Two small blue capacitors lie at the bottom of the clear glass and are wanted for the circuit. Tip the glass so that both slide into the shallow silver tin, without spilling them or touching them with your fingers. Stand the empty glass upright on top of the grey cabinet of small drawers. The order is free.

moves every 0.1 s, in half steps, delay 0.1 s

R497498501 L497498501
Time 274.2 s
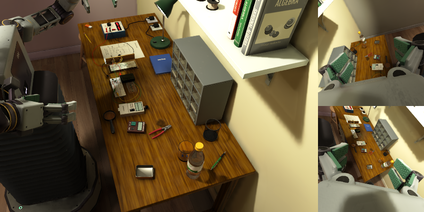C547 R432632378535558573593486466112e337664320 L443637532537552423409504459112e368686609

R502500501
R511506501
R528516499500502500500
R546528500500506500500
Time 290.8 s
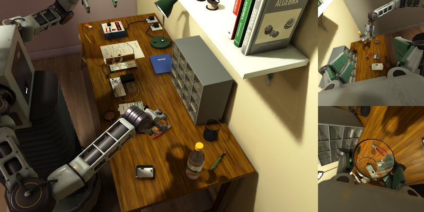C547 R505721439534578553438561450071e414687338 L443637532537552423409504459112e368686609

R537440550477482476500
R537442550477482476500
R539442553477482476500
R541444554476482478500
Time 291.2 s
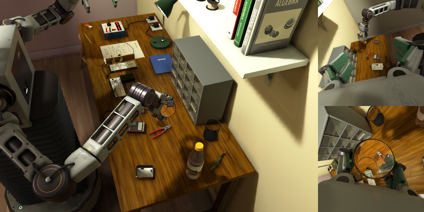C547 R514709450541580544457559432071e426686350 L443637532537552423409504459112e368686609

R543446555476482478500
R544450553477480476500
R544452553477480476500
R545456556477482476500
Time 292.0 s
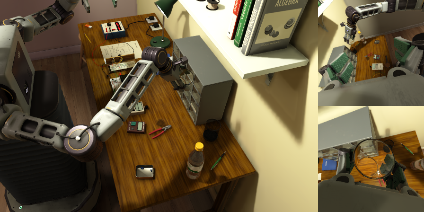C547 R533691472556578530494539408071e443675380 L443637532537552423409504459112e368685609

R553472558477482476500
R554478559478482474500
R554484559478480474500
R554492559477480476500
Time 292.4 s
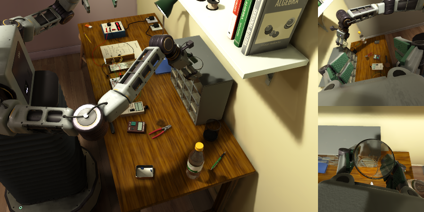C547 R546685487566571524515519403071e446669397 L443637532537552423409504459112e368685609

R555500555481484481500
R552506551486488483500
R542516541492492489500
R534520534497496494500
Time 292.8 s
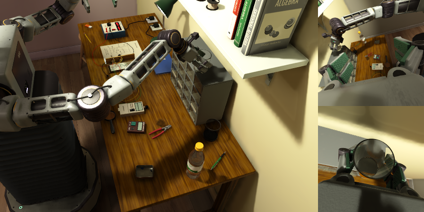C547 R558685499572565523528502404071e446667416 L443638533537552423409504459112e368685609

R526522523
R516520513
R507516504
R501508498
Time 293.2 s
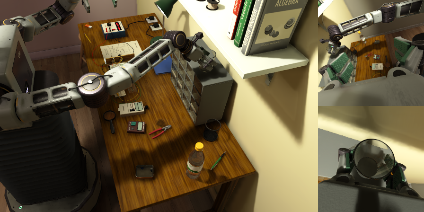C547 R564689505573564523530500405071e443666431 L443638533537552423409504459112e368685609

hold
hold
hold
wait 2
R494500494
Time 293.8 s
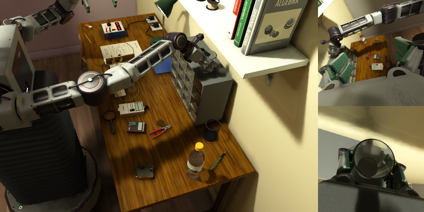C547 R565691506574564523530500404071e442667433 L443637533537552423409504459112e368685609

R494506494
R494508494
R494508494
R494506494
